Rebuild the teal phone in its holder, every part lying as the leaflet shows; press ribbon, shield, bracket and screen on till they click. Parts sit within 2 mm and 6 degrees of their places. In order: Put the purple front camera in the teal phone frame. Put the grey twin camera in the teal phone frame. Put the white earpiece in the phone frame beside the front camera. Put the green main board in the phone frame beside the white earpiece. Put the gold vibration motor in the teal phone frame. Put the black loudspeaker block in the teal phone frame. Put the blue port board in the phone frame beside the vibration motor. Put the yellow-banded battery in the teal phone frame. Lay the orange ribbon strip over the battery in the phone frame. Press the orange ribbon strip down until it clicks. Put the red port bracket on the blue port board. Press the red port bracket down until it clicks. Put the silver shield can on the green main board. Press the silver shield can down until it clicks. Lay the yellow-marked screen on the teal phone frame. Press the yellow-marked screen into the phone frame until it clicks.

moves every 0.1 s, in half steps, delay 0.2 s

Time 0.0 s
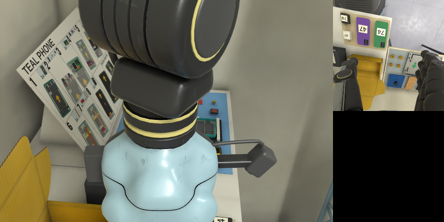C534 R504589310500600499502499400152t500408676i530590678m500590678r470590678e528411340

hold
Ri500503499r500503499
Ri500513494r500513494
Ri500520490r500520490
Ri500528482r500528482
Ri500522485r500522485
Ri500515489r500515489
Ri500508494r500508494
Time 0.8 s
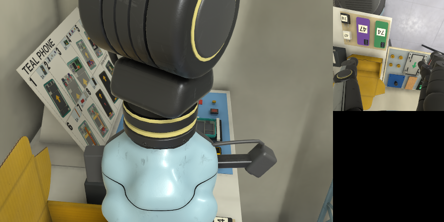C534 R504589310500600499502499400152t500407676i530613666m500590678r470613666e528411340

hold
hold
R499490504500502500500t500504500m500497500
R500476508500504500500t500507500m500493500
R497472530500518500500t500510500m500490500
R494478565498540499500t500511500m500489500
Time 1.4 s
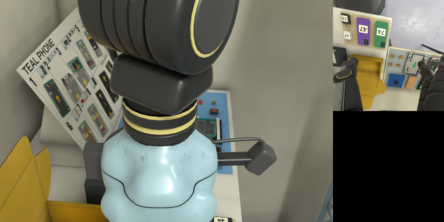C534 R504588310500600500501500400152t500409676i530625657m500588678r470625657e528411340

R490488593498556501500t500510499m500490499
R488496607498564501500t500508499m500490499
R489498609498566501500t500506499m500490499
R488500609498566501500t500506500m500489500
R488500609498566499500t500507500m500489500
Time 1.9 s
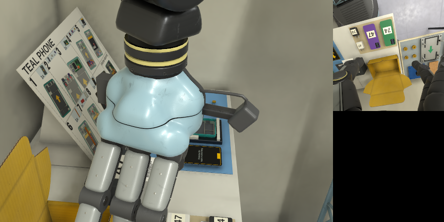C534 R502584330499600498459497409124t500424676i530625657m500571678r470625657e527404350

R489500609498566499500t500508500m500488500
R490500607499566502500t500508500m500488500
R490500607499566502500t500509500m500488500
R490500607499564502500t500509500m500488498
R488500609501564502500t500509500m500488492
